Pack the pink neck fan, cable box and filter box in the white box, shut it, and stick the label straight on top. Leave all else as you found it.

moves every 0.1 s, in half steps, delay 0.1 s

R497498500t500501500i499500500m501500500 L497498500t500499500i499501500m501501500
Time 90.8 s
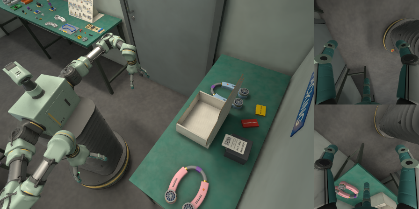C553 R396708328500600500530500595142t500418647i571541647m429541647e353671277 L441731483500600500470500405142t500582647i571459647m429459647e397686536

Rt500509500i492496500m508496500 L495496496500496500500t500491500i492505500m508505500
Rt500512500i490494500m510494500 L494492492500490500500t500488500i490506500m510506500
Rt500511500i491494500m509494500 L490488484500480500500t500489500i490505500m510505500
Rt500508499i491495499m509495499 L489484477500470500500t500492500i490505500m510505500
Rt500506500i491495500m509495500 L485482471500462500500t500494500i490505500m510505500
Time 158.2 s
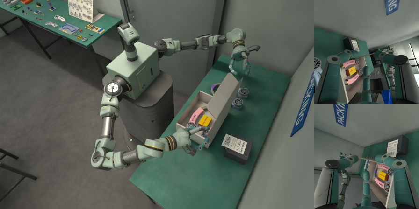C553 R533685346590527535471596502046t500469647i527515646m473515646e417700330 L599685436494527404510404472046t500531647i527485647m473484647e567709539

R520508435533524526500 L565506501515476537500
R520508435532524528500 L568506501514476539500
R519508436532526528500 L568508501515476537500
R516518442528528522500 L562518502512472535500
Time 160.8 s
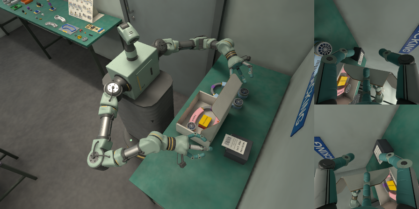C553 R534704342595533499472582551066t500458647i536521647m466520646e412703331 L602704437530532410556418490066t500542647i536479647m466480647e561717548

R509496566499488504500m491503501 L442496473504512501500m491497500
R515496556499480507500 L453494469509520502500
R520496541499474513500 L465494470511526502500
R520494528499472513500m497501500e538470496 L477494472513528503500m497499500
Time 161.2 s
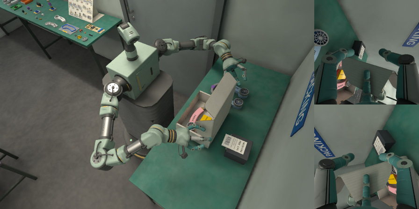C553 R536704351593535506466581548070t500458647i536521647m460522647e415703331 L595704433523535409556419483070t500542647i536479647m461478647e562717546

R521492524498472514500 L484494473513528503500m497500500
R520494520497472513500m498500500 L487494475514528502500m498500501
R520494520497474513500 L487494475513526501500m498501501
R515494516499478510500m497500500 L489494479510522501500m498501501
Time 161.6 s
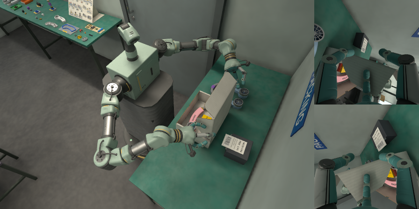C553 R540703356587544522451578538068t500458647i536521647m463522647e422698330 L591703428505544410552422465068t500542647i536479647m463478647e567713538

R512496513499484507500m496500500 L492496482507516501500
R506496508499490504500 L494496489
L495496493503504500500
Rm493501501 Lm494500501
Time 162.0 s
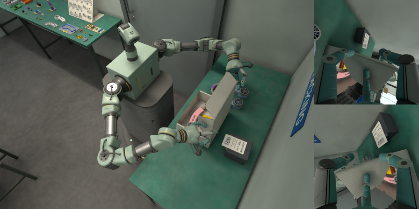C553 R542703357583547529445577534066t500458647i536521647m466521646e426697330 L590703426498547412549424458066t500542647i536479647m466479646e568711534

R499498504m492501501
Lm492500501
Rm491501502
R496500507499494502500 L494500500501504498500
R495502512496488502500m490501502 L489502501503512497500m491500501
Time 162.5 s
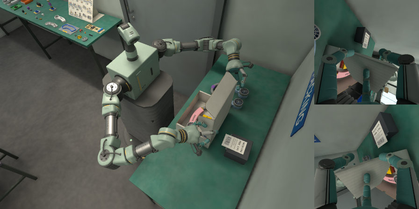C553 R542703357583547529445577533066t500458647i536521647m466521646e426697330 L590703426498547412549424458066t500542647i536479647m466479646e568710534

R494504516493478505500 L485504502505522494500
R493506520490470505500m489501501 L479504503507530492500
R493508523489462506500 L476506503511536491500m491499501
R490508526489458506500m490502501 L472508502511540491500
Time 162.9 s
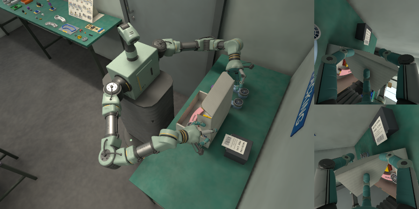C553 R541704359579550536440576525067t500458647i536521647m465520647e428696330 L588704426490550414542424451067t500542647i536479647m465480647e569709533

R491510529488458505500m490502501 L472510502509540489500
R488512529488462505500 L470512503508538488500
R488516526488464505500m495501500 L472514505508534488500m493499500
R486518525488466505500m498501500 L472516505506532490500m496499500
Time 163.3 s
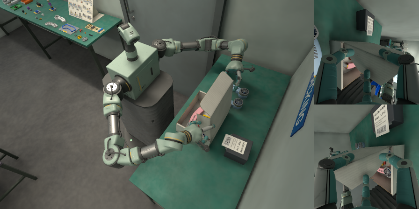C553 R539706365565556551434575501072t500458647i536521647m457522647e434695331 L583706427472556422522425438070t500542647i536479647m459479647e571705528

R485520524489468504500t500505499i494496499m506499499 L472520505508530491500m498499500
R480526525490472502500t500512498i486492497m516493497 L469526508505528491500m499500500
R471540527492478501500t500518495i479487493m524488493 L464542516504524493500m501500500
R464558532494484500500t500513497i487492496m516491496 L460556524501516496500m502500500
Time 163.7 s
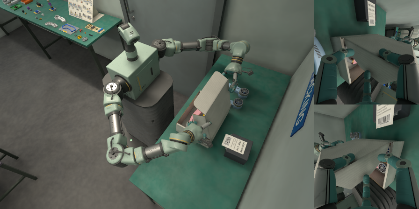C553 R536710368554561559434574484056t500463646i528516645m466520646e436695332 L578710428462561430506426432072t500542647i536479647m458478647e571705526

R461572529496490499500t500511498i493496499m508494499 L461568527500510497500m503502500
R465576525498494499500t500507500i501501502m500499502 L466570523m504503500
R473570519t500503501i504502503m496500503 L474564517m504503500
R482558514t500501501i505503503m495501502 L482552511m503504500
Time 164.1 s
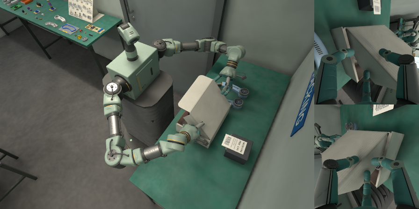C553 R530721373550561561436574478036t500471645i519511643m478515644e431701331 L572722432459562433500426432070t500542647i536479647m461477647e569711532

R489536509t500500501i505503502m494501502 L489530506m503504499
Ri504503501m493501501
Rt500501500i504502501m493501502 Lm501504499
Rt500501500 Lm500504500
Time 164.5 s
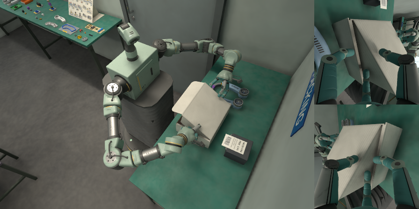C553 R528727374550561561436574478043t500469646i524514645m476517645e429704331 L570728433459562433500426432068t500542647i536479647m464478646e568713534

Rt500500499i502501501m494501502
Rt500499500i502501500 L499494502t500504500i504498500m496502500
R496502499 L503480508t500512500i511494500m487497500
R492502493i501501500 L508460518t500513500i512494500m483495500
